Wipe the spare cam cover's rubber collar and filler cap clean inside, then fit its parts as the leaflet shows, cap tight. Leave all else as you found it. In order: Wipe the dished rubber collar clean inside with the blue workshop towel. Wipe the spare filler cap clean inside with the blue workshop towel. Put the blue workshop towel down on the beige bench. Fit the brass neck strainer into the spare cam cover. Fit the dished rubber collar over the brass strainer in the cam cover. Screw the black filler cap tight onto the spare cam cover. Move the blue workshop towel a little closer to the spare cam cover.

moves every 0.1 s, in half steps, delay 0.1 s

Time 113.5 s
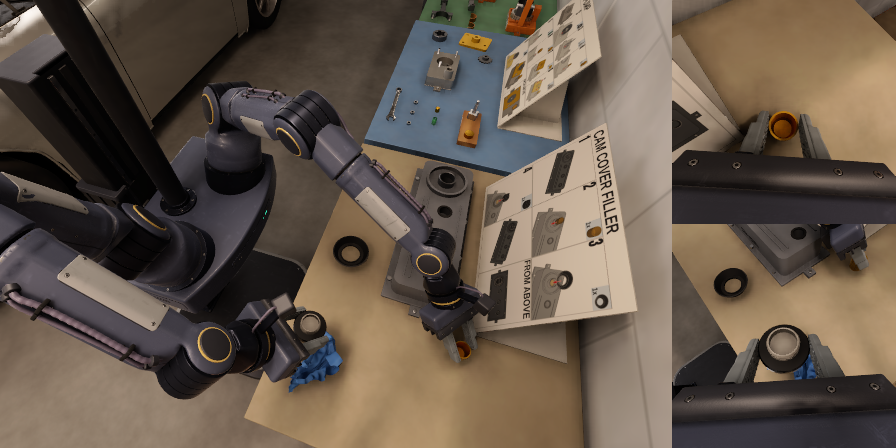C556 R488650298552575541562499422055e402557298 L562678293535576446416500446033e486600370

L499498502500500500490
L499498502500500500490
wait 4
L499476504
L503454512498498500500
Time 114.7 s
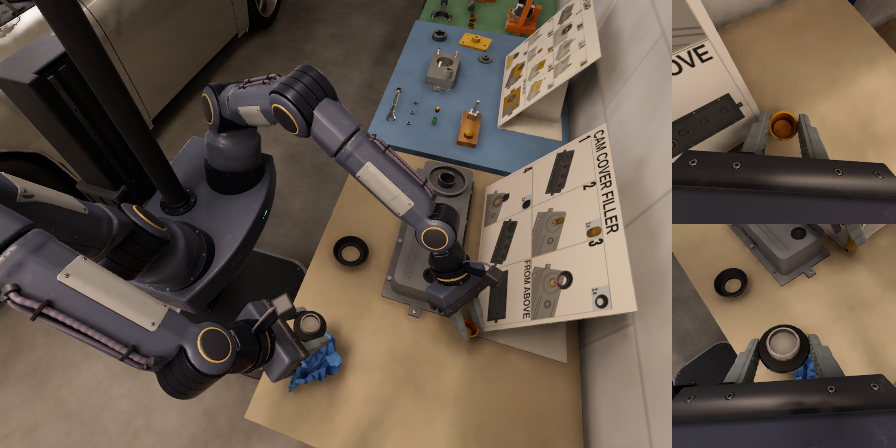C556 R488650298552575541562499422055e402557298 L565668304538576448419500441032e485592374

L529478606500482500500
L529478606502484500500
L525480611502484500500
L518480609500482500500
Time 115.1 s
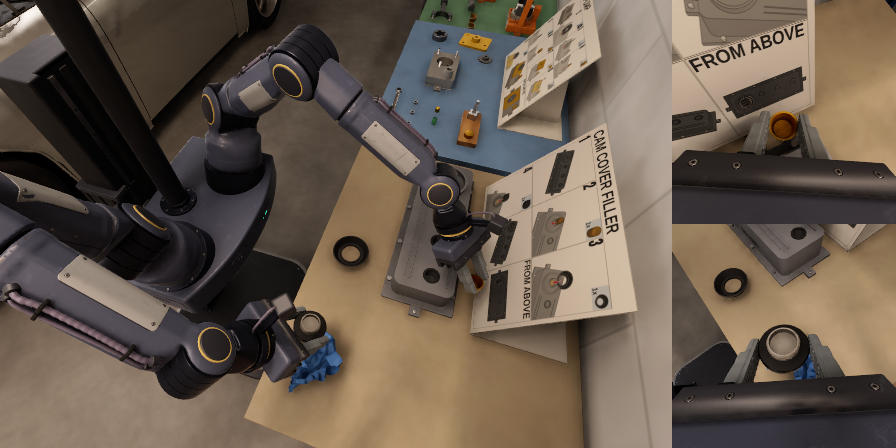C556 R488650298552575541562499422055e402557298 L571664326545576453427500431032e485581385

L514480610500482500500
L510480611500482502500
L504482610500484502500
L500482613500482500500
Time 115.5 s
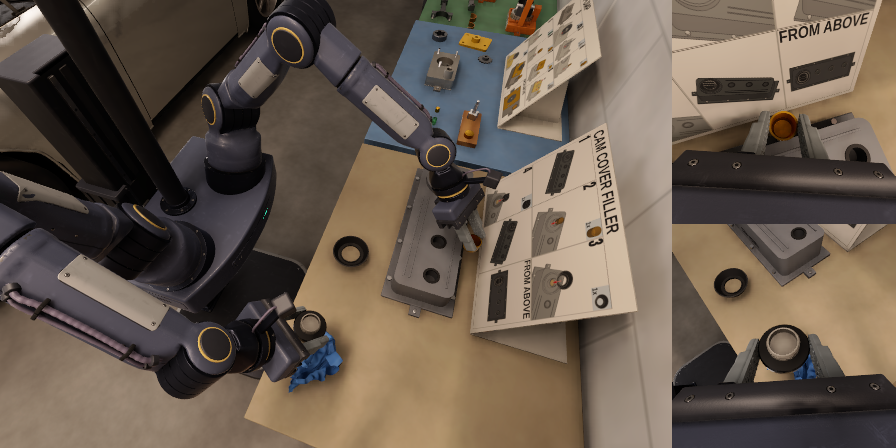C556 R488650298552575541562499422055e402557298 L574660349550576459437500422032e484573396

L496482612500482500500
L491482609500484500500
L490484611500484500500
L489486608500484500500
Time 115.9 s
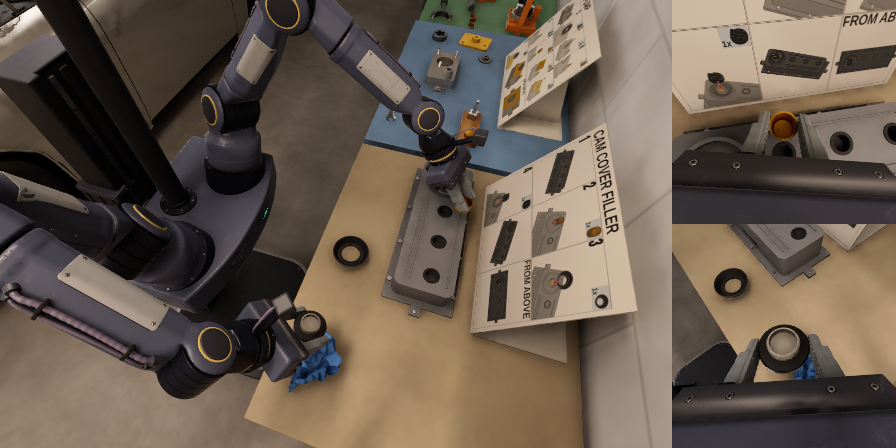C556 R488650298552575541562499422055e402557298 L573656372555576466447500415032e481566409

L488486604500484502500
L489490599500486502500
L490504570500490500500
L496514542500492500500
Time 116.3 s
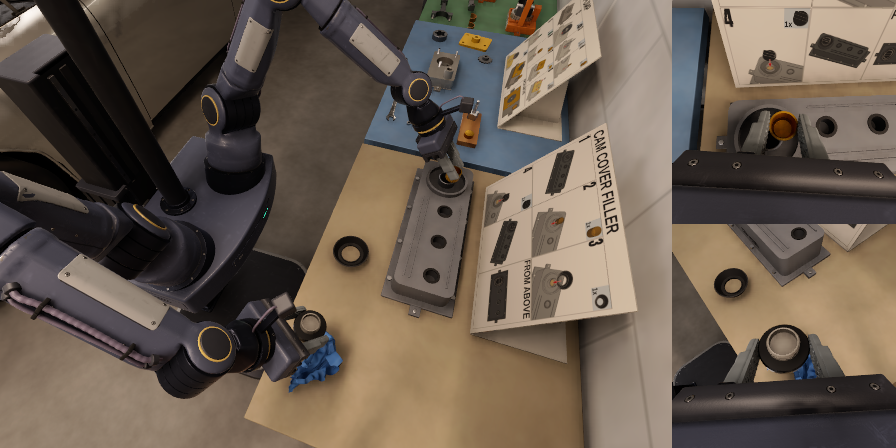C556 R488650298552575541562499422055e402557298 L571654393558576471456499410032e476561420

L498512517
L497504505
hold
hold
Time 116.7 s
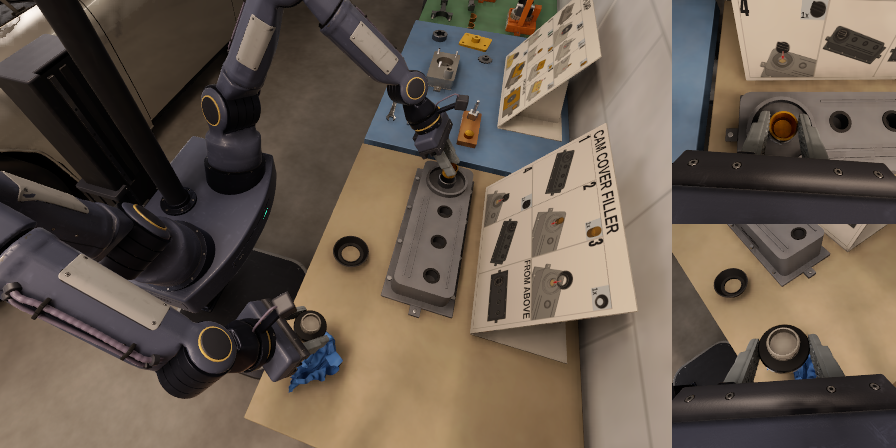C556 R489650298552575541562499422055e402557298 L570657396558577473459499409032e477561423

hold
L500504500502500500500
L502508500
L502508500
L500508502500500498500
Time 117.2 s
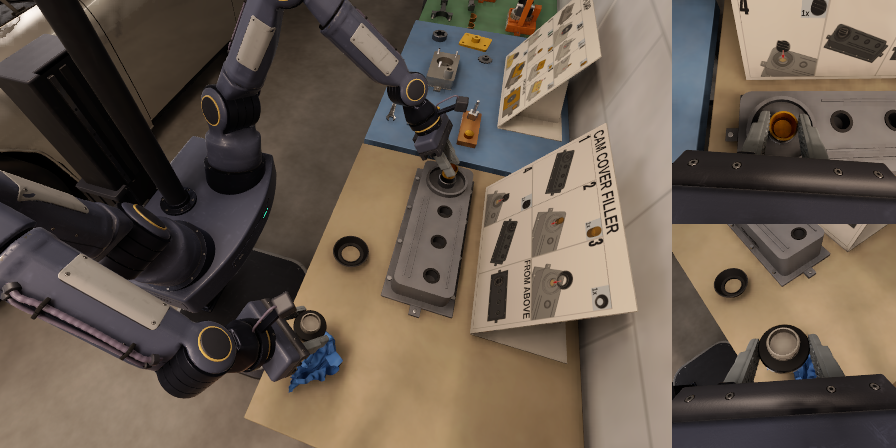C556 R488650298552575541562499422055e402557298 L571658396558577474458500409032e478562422

L499510502
L498510500
L498510500
L498508500
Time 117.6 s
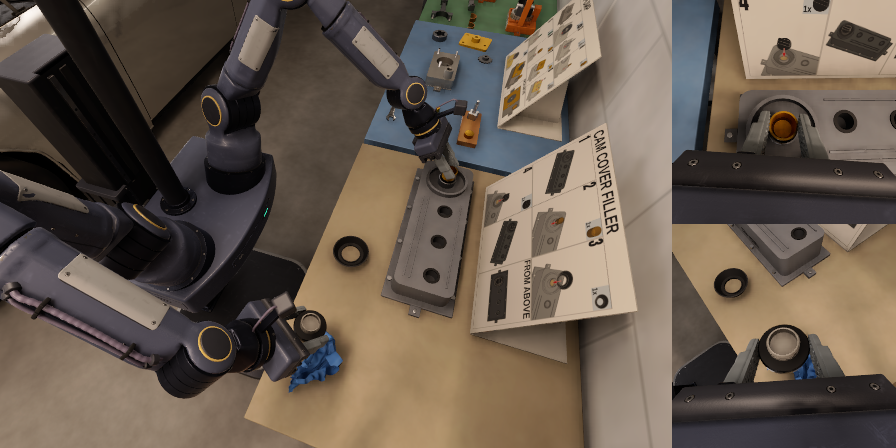C556 R488650298552575541562499422055e402557298 L571660396559576473459500409032e479563424

L499508502
L498510500
L498510500
L498508500
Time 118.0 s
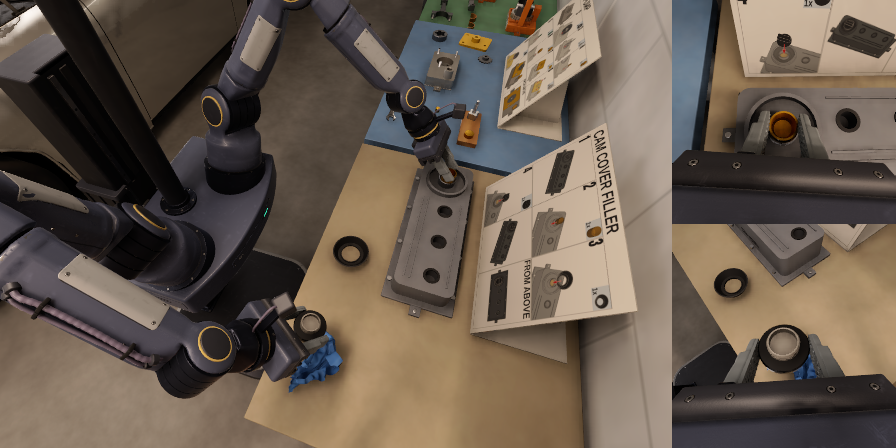C556 R488650298552575541562499422055e402557298 L571662396559576473458500409032e481563425

L498504500
hold
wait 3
L499500502500500500510
hold
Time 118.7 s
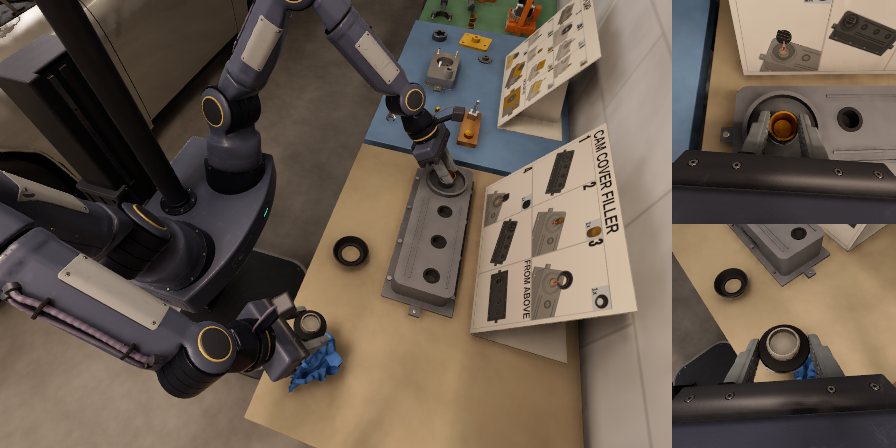C556 R489650298552575541562499422055e402557298 L571663396559576473458500409032e482564425

hold
L498498500
hold
hold
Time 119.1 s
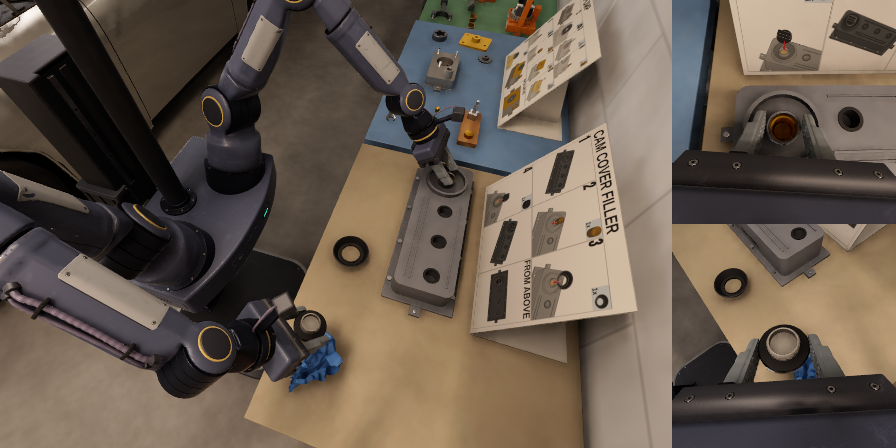C556 R489650298552575541562499422055e402557298 L571664396559576473458500409042e482564425

hold
hold
L494486501
L487466505502502500500
L475458498508514498500
